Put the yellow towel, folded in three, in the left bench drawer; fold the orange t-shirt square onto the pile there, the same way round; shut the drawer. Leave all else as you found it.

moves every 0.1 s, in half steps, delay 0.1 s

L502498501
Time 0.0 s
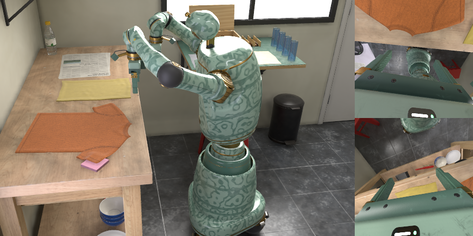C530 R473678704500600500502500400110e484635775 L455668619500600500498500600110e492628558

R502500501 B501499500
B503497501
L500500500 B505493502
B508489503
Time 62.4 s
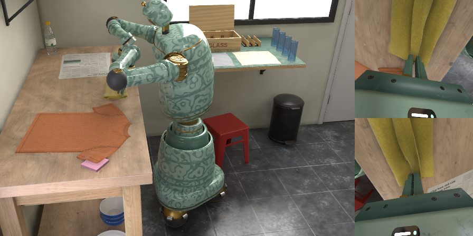C530 R416707735469595495406469485004e406651804 L427706683470595495594531515008e435657615

hold
R502500501
R502500501501500498510 L503500499
R506500502501500496504 L506500500501500498500
R508500503501500496495 L510502501502500494500
R512500502500500494500 L513500500501500492500e501510498
R512500502501500492506 L515500501501500490504e501508498
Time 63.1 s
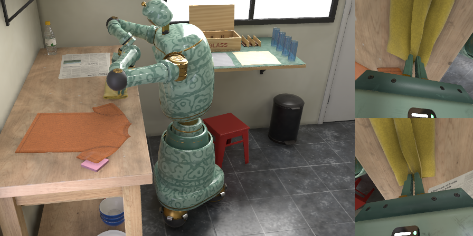C530 R417707735471596496406471485008e406651804 L428706684471596496594529515008e436658614

R514500503501500490500 L516500503501500490500
R516500501502500488506 L518500504501500490505
R520500503502500488500 L520498503501500490500
R520500503502500488506 L520498503502500488509
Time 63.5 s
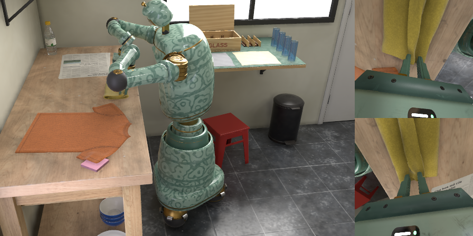C530 R420707736478598496404478485020e405652805 L431707684478598496596522515018e436658614

R520498503502500488500 L518500502502500488500
R520498503501500490500 L518500504502500488500
R520500503501500490500 L516500503501500490500
R522500503501500490500 L516498503501500490500
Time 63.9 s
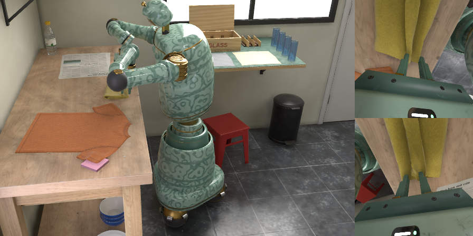C530 R424707736486599498402486484026e405654805 L435707684486599498598514515027e436658614

R524498504501500490500 L516498501501500490500
R524498504501500490503 L516498501501500490503
R524500504501500490500 L514500503503500491500
R522500503501500492500 L514500503503500492500
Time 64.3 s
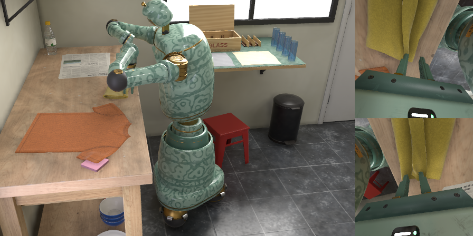C530 R428707737493600499401493484029e405655804 L438706685493600499599507515029e436658614

R520500503503500492500 L512498502501500492500
R516498503502500494500 L510498501500500494500
R512498502501500496500 L506498500
R508494503499500496505 L504494499501500498504
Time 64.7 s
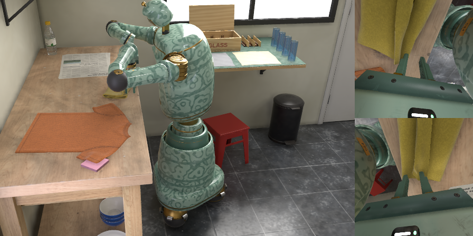C530 R432707737499600500401499484029e405656804 L440706685499600500599501515030e436658614

R502486501 L502486501
R498476499500500500509 L499476502500500500508
R498464499 L497464501
R498458499500500500513 L496456499500500500504e504472499
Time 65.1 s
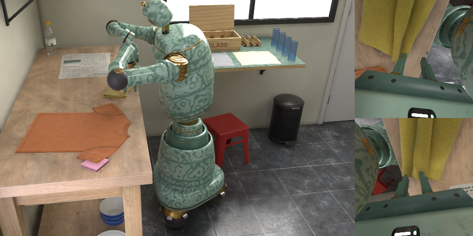C530 R433704738500600500401500484029e405655804 L440704685500600500599500515038e436656614

R496454499500500500500 L496454499
R496460501500500500503 L498462499501500498504
R498470499 L497470501
R500482500 L498482499
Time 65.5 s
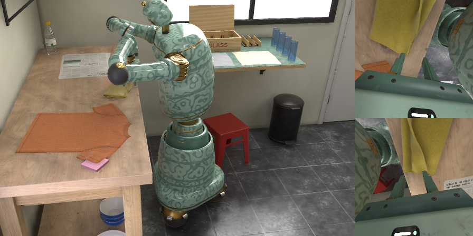C530 R432695737500600500401500484045e406650804 L440695685500600500599500515046e437650613

L500490500
hold
hold
hold
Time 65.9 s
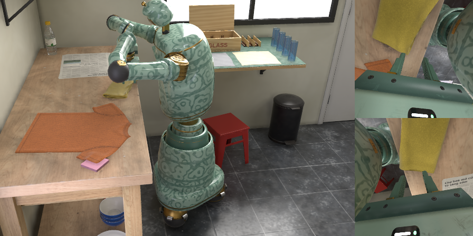C530 R431693737500600500401500484045e406648804 L439693685500600500599500515046e438648613

hold
hold
hold
hold
B495502500
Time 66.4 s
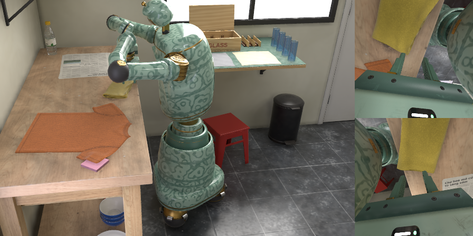C530 R432693737500600500401500484045e406648804 L439693685500600500599500515046e438648613

B486505500
B474508500
B463511500
B454514500
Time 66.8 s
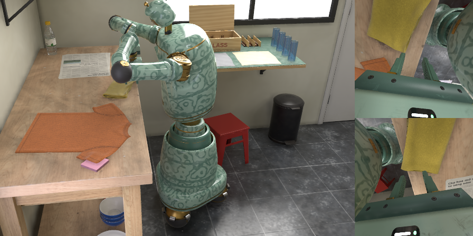C530 R437694736500600500401500484045e412648803 L445693684501600500599499515046e444648613

B447517499
R503498499 B441519499
B436521500
B434521500
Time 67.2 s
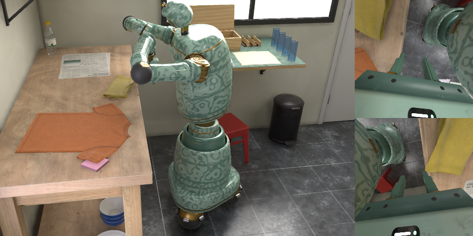C530 R459693733500600500401500484045e434648800 L467693681501600500599499515046e466648609

B434521500
B438520500
B442519499
B449516499
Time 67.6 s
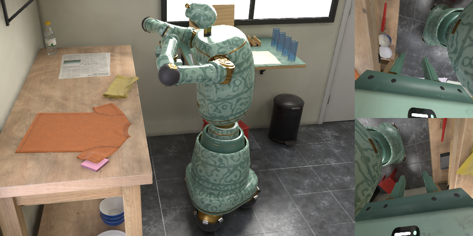C530 R487693729500600500401500484045e462648796 L495693677500600500599500515046e494648605

B458513500
B468510500
B478507500
hold
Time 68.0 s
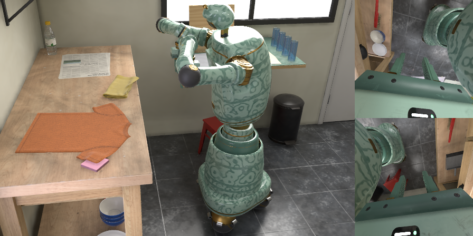C530 R506693726500600500401500485045e481648793 L514693674500600500599500515046e512648602

hold
hold
hold
hold
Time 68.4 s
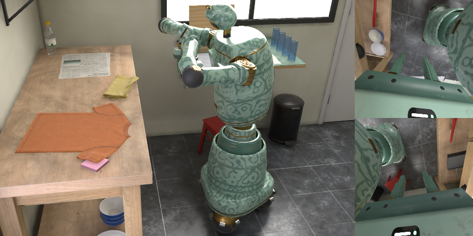C530 R508693726500600500401500484045e484648793 L516693674501600500599499515046e515648602

hold
hold
L500500500
hold
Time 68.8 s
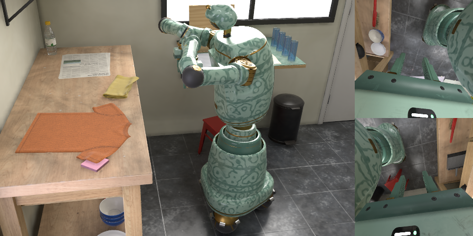C530 R509693726500600500401500485045e483648793 L516693674500600500599500515046e515648602

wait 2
L496500499499500502500
L489502494499500504503
L479506488500500506500
L472510484499500508500
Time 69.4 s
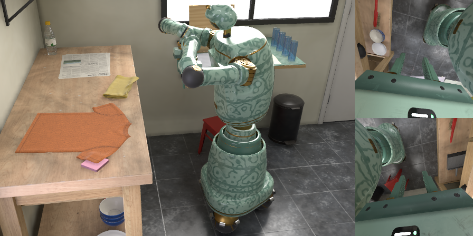C530 R509693726500600500401500485045e483648793 L515693673499600500599501515047e515648602

L463514479498500512500
L458516475497500514500
L452518473497500516500
L449520470496500518504
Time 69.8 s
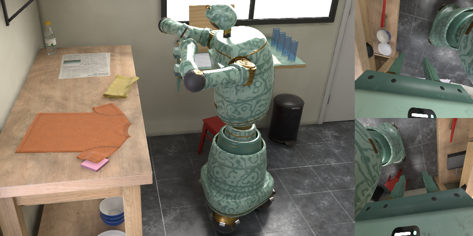C530 R509693726500600500401500485045e483648793 L508696669492600499599508515049e517652598

L447522469497500520500e513542479
L450524468497500520500
L452524467497498520500
L456524468497498522503
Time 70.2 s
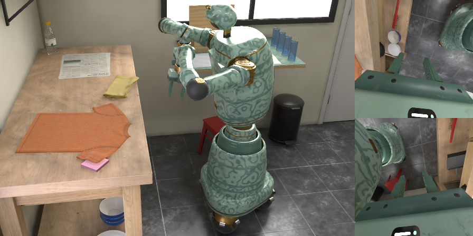C530 R509693726500600500401500485045e483648793 L497701663479598497597521515053e520660594

L464524471497500522500
L469526472495500521500
L476530473495500521500
L481534475497502522503
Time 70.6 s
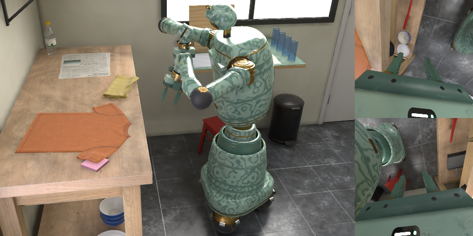C530 R509693726500600500401500484045e483648793 L488706656465594494592535515056e524668590

L486540474496500524500
L488546473495500526500e544564483
L490550473495500528500
L490552473497500528503
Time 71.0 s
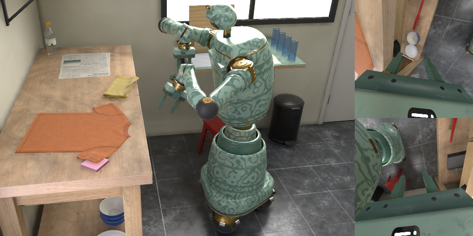C530 R509693726500600500401500485045e483648793 L485714651450586492585551513059e531679587

L488554473497500528500
L488552473495502528500
L489548475494502530500
L491546478496500530504
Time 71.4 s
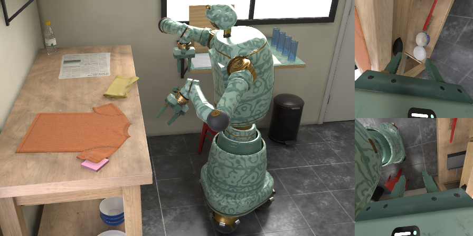C530 R509693726500600500401500485045e484648793 L482725645434575489574567512062e543689583

L490538480497500528500
L489530482495500528500
L486524485495502528500
L486520487497502528500
